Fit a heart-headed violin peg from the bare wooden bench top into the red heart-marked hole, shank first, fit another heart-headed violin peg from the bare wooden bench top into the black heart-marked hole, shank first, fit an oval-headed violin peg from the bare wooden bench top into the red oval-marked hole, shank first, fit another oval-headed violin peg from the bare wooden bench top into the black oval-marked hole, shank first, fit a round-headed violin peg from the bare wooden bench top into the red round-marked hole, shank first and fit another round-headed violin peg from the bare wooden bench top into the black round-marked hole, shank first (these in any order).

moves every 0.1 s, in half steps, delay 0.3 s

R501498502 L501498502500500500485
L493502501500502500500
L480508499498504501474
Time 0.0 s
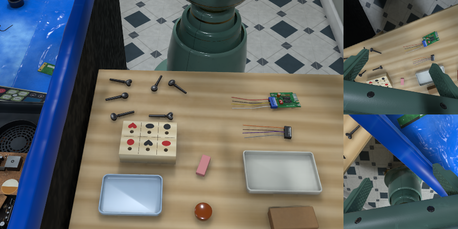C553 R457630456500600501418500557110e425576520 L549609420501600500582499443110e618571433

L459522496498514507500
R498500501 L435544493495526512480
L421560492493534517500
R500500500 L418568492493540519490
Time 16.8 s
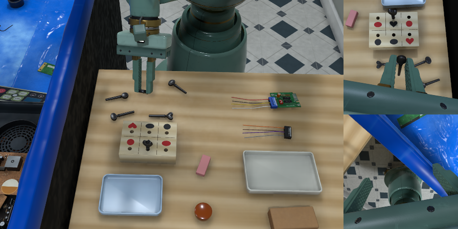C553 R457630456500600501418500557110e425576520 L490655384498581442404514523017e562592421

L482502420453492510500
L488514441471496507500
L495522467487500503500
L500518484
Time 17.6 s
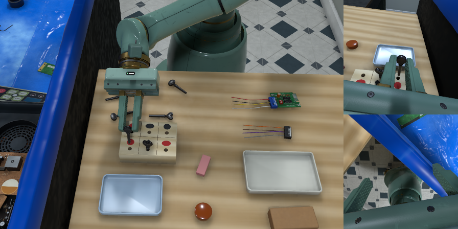C553 R457630456500600501418499557110e425576520 L484654357495537407401510509017e550603425

hold
L500502500499498498500
L500506500
L501508502
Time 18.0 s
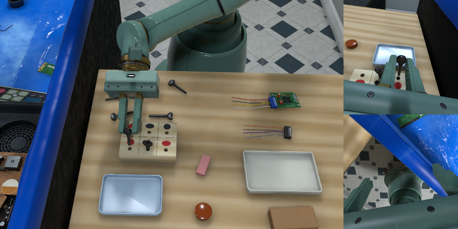C553 R457630456500600501418500557110e425576520 L484654357496537407401510509017e550604425

L501508502
L500510500
L500508500
L501506502
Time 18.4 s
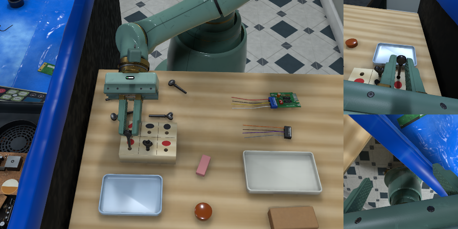C553 R457630456500600501418500557110e425576520 L484656357497537407401511508017e549605425

L501504502
L501504502
hold
L500502500
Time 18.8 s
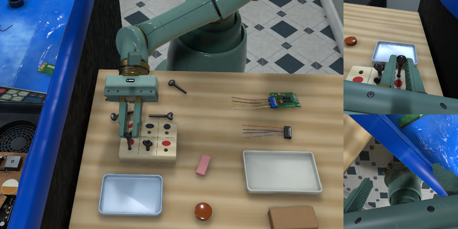C553 R457630456500600501418500557110e425576520 L483658357497537407401511508017e548606426

L500502500
L501504502
L501506502
L501508502
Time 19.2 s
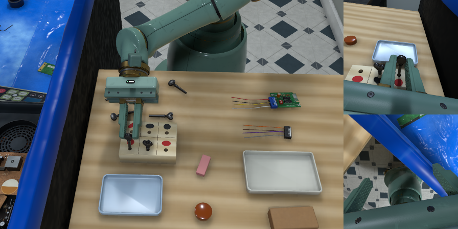C553 R457630456500600501418500557110e425576520 L483659356497537407401511508017e548607426

L501510502
L500510500
L500510500
L501510502
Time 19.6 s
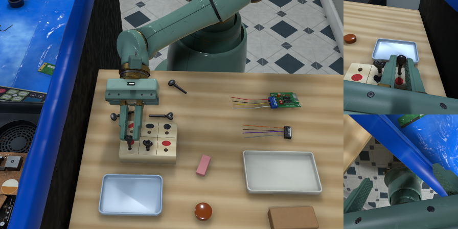C553 R457630456500600501418500557110e425576520 L484661356496537407401511508017e548608426

L501510502
L501508502
L501508502
L500508500
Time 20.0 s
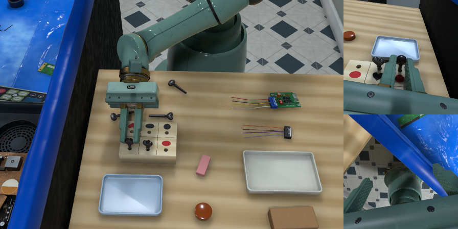C553 R457630456500600501418500557110e425576520 L484663356497537407401511508017e547610426

L500506500
L501504502
L501502502
L501502502
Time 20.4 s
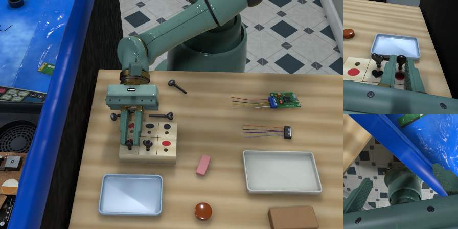C553 R457630456500600501418500557110e425576520 L483665356497536407401511508017e547611427

hold
L500500500
hold
hold
L501500502
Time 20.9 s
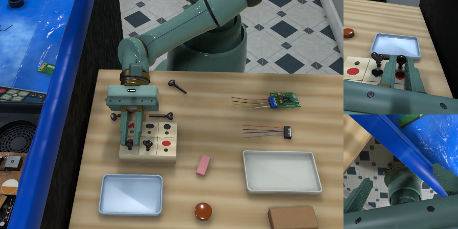C553 R457630456500600501418500557110e425576520 L483666356496536407401511508017e547612427

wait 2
L501500502500500500510
L501500502500500500508
hold
L500496500
hold
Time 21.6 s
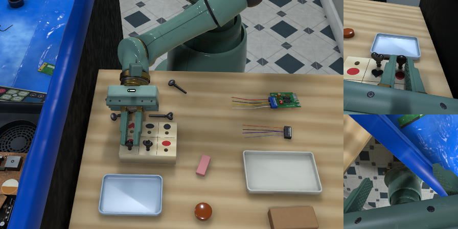C553 R457630456500600501418500557110e425576520 L484666356496536407401511508025e547612427

hold
hold
L501490507504496507500
L500480516509488516500
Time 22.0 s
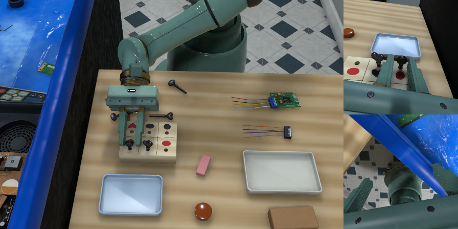C553 R457630456500600501418500557110e425576520 L484666356496536407401511508025e547612427

L502478520518476529500
L499484523524468543500
L497488524528462547500
L497492524530460549503
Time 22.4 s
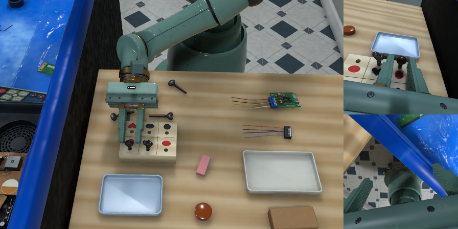C553 R457630456500600501418500557110e425576520 L484664358498539408400505504025e547610426

L496496525530458546500
L497498524528456544500e488490505
L496498525530456543500
L496498525529456541503
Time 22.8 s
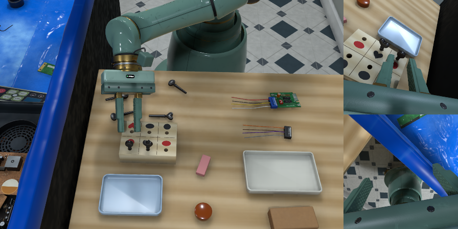C553 R457630456500600501418500557110e425576520 L483661363506560420409469471028e547609427

L495500528530456540500
L497502530532454539500
L495502531533454538500
L494504532532454536503
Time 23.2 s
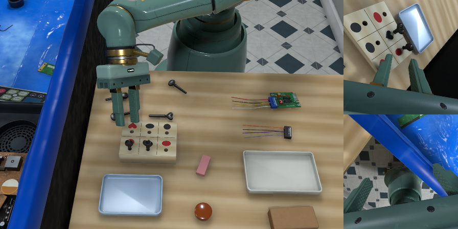C553 R457630456500600501418500557110e425576520 L482661368508576436434455439031e545607427

L494506532533452535500
L495506534536452532500
L493508538536452529500
L492510539538454528500
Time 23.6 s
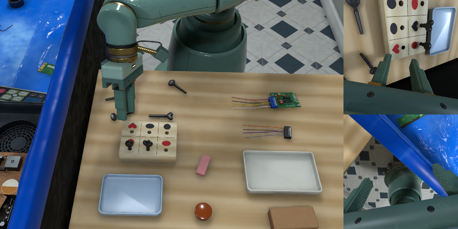C553 R457630456500600501418500557110e425576520 L481662375502591458474460412034e546607427

L492510536534460523500
L495512531526468517500
L496510522516480512500e513504494
L498506513508492506500
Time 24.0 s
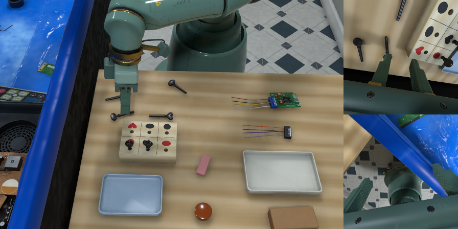C553 R457630456500600501418500557110e425576520 L479664383491598483516485403034e548609426

L500502506
hold
hold
hold
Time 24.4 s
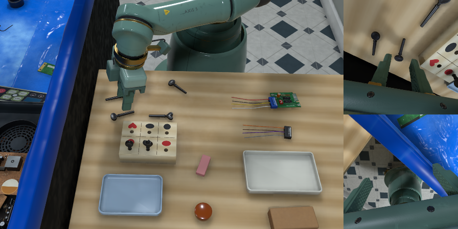C553 R457630456500600501418500557110e425576520 L478667388483598494533500406034e551610425

L502504499
L500514497499500498500
L497524497
L496532498
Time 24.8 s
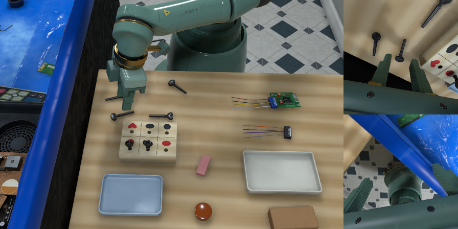C553 R457630456500600501418500557110e425576520 L478667388483598495533500406034e551610425

L496534498
L497532500
L497524500
L497516500
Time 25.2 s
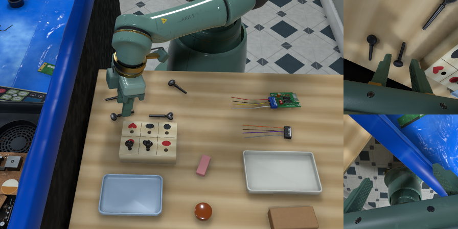C553 R457630456500600501418499557110e425576520 L477673387484599494533500406034e549613426

L500510500
L501506502
hold
L500502500500502500497
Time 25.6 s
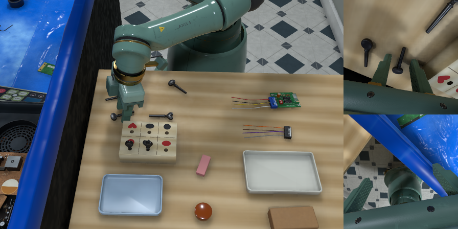C553 R457630456500600501418500557110e425576520 L476678387484599494533500406034e547616428

L500502500500502500472
L501502502500500500500
hold
hold
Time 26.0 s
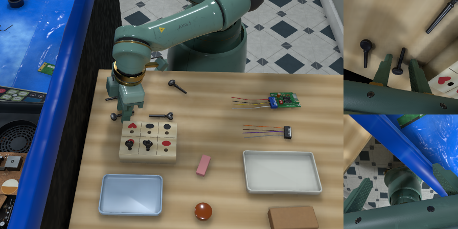C553 R457630456500600501418500557110e425576520 L476678387484598494532500405017e547616428

hold
hold
L503490500
L510476502500504500500
L534456502500524500500
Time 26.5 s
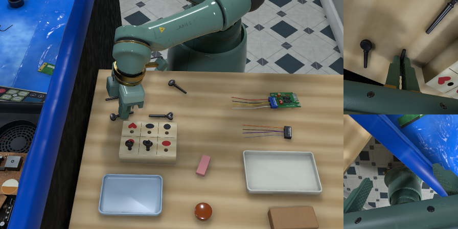C553 R457630456500600501418500557110e425576520 L477678387484598494532500405006e547616428

L562444504500546500500
L585452503500558500500
L599468503502560499500e601492472
L606488505502558499500e603498481
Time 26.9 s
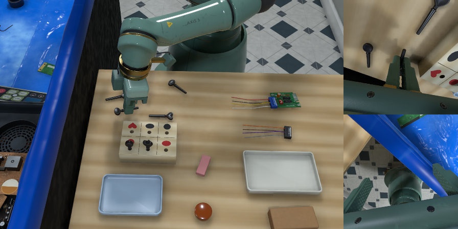C553 R457630456500600501418500557110e425576520 L482672387483598496520499402006e552615425

L606504505502554499500
L603524505502544499500
L592540504502532499500
L561542502502520499500
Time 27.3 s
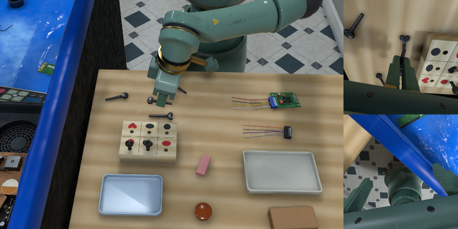C553 R457630456500600501418500557110e425576520 L503667388483598503477499403006e575613419

L533534501
L515522502
L507512502
L503508500
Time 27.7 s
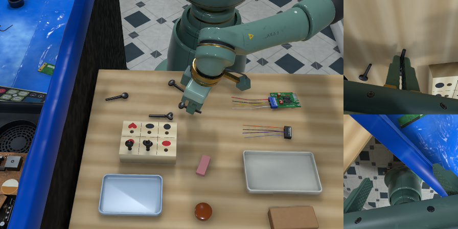C553 R457630456500600501418500557110e425576520 L519675388484598507457500410006e591617419

L500506500
L500504503
hold
hold
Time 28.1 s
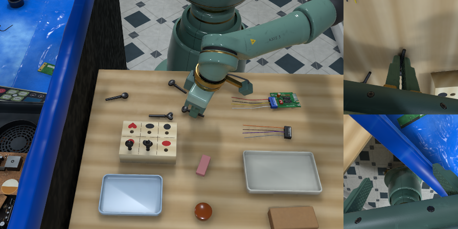C553 R457630456500600501418500557110e425576520 L520678388485599507457500410006e592619420

L500498500
L500498500500500500528
hold
hold
hold
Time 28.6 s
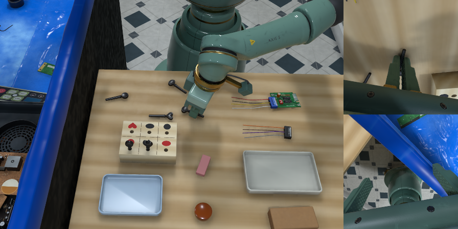C553 R457630456500600501418499557110e425576520 L520678389485599507457500410006e592619420

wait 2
L501490502499500498500
L501480502496500493500
L498472504489500478500
L494468505481500461503
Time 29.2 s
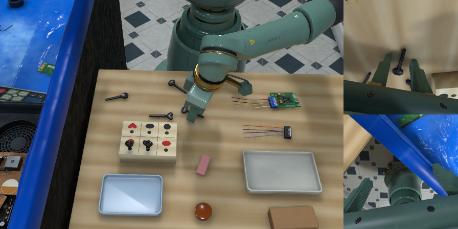C553 R457630456500600501418500557110e425576520 L520678389485599507457500410034e592619420

L490474506479500452500
L487482509478500450504
L485488510476500449500
L484490509476500452500
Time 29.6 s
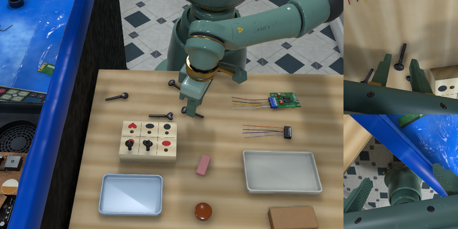C553 R457630456500600501418499557110e425576520 L520673389501600499457500410034e586615419

L482494510479500458500
L484500509484500466500
L490504506490500480500
L495506504495500491500
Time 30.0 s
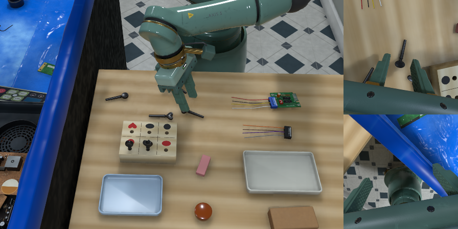C553 R457630456500600501418499557110e425576520 L517670391537591483457500410038e566609420

L500504503
hold
hold
L500506500
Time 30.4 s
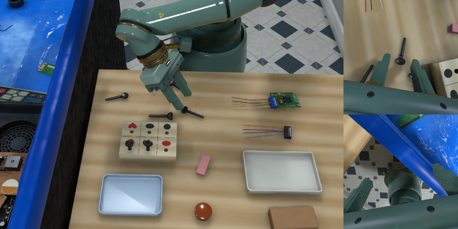C553 R457630456500600501418499557110e425576520 L514671392552582475457500410038e554609423

L502514496
L505518493
L506520495
L509518498500502500500
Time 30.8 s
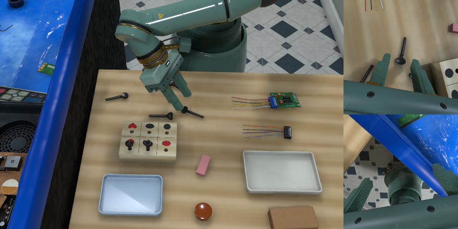C553 R457630456500600501418500557110e425576520 L514672392552582475457500410038e554609423

L509514498
L506508498
L503506500
hold
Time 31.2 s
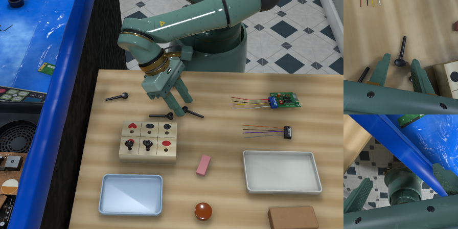C553 R457630456500600501418500557110e425576520 L516676390552582475457500410038e555613423

hold
hold
L503504500500500500462
hold
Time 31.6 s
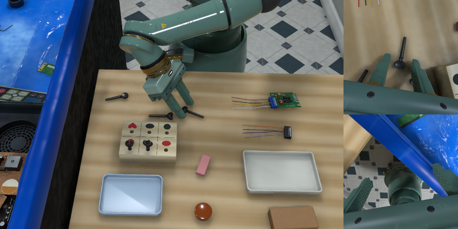C553 R457630456500600501418500557110e425576520 L516677390552582475457500410038e555613423

hold
hold
hold
hold
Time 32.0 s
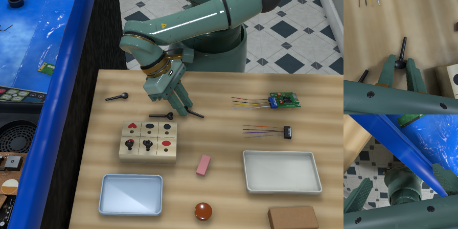C553 R457630456500600501418500557110e425576520 L516677390552582475456500410021e555613424

L502488499500498506500
L500474494498498513500
L495462486497494532500
L491456478495490555500
L490458471497488564500
L489464467499486565500
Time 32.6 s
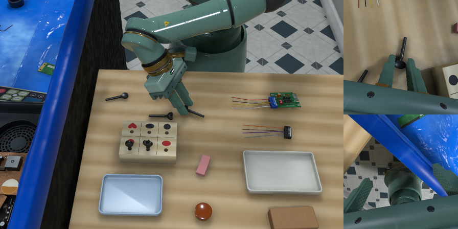C553 R457630456500600501418500557110e425576520 L516675389548584475457497410021e558611422

L487466464502486565500
L486466459504486565500
L486466457508486567500
L484466455511488564500
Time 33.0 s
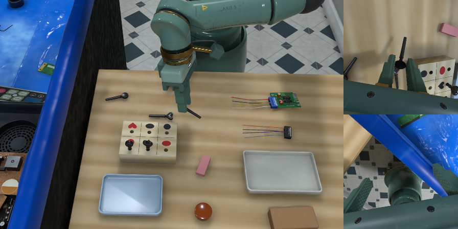C553 R457630456500600501418500557110e425576520 L513666383505597476474478406021e582610418

L483468451514490565500
L482470446517490565500
L482472444520490565500
L481476442522492561500
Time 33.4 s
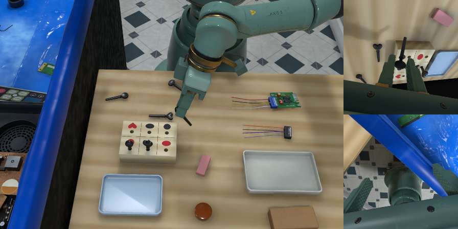C553 R457630456500600501418500557110e425576520 L510659375466592480492477403021e593614419

L482490446520494549500
L487504458515496535500
L492510475507496520500
L495510491502498509500
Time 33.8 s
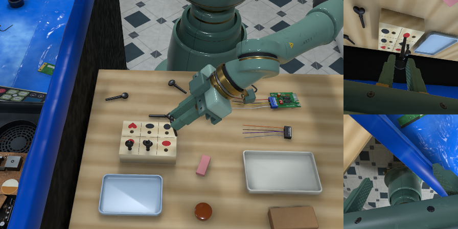C553 R457630456500600501418500557110e425576520 L506653363428569490507492401021e595621421

hold
hold
hold
L501500502
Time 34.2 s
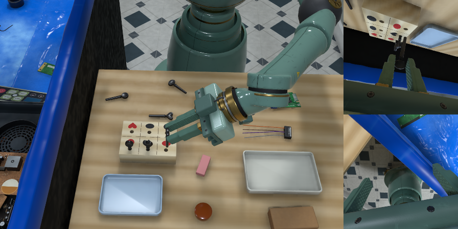C553 R457630456500600501418499557110e425576520 L504655356418556492510500400021e589625421

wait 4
L500502503
L497506503
L497508503
L497508503
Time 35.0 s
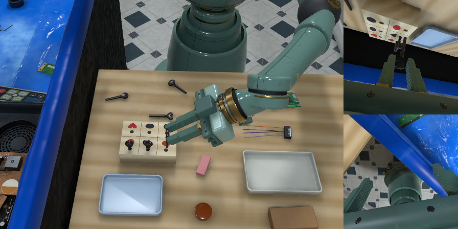C553 R457630456500600501418500557110e425576520 L504655356418556492509500400021e589625421

L498508501
L500506500
L500504500
L501504502
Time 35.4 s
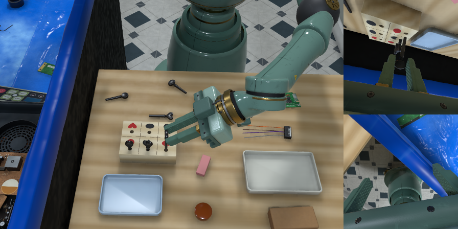C553 R457630456500600501418500557110e425576520 L503657357418556493509501400021e589626421

L501504502
L501502502
L501502502
L501504502
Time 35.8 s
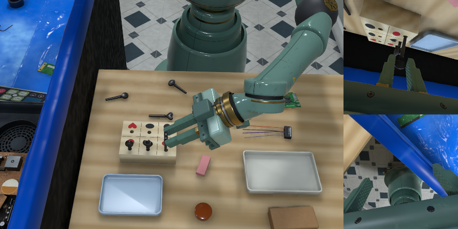C553 R457630456500600501418500557110e425576520 L503659357418556493509500400021e588627422

L500506500
L500508500
L501508502
L500508503
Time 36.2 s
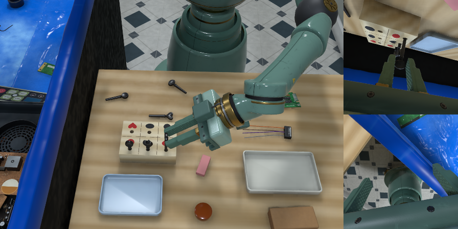C553 R457630456500600501418500557110e425576520 L503660357418556493509500400021e588627422

L500510503
L500510500e499496498
L500510500e499496498
L501508502
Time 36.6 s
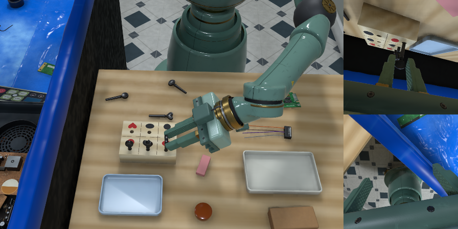C553 R457630456500600501418500557110e425576520 L503662357418556493509500400021e587628422

L501510502
L501508502
L501506502
L500504500
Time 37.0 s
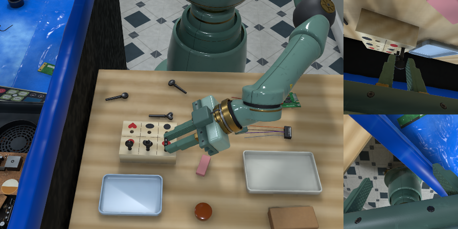C553 R457630456500600501418500557110e425576520 L503664357418556493509501400021e587628422

L500504500
hold
L501502502
hold
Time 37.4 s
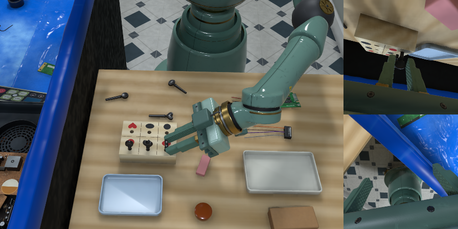C553 R457630456500600501418500557110e425576520 L503666357418556493509500400021e587629422

L500498500
hold
L501500502
hold
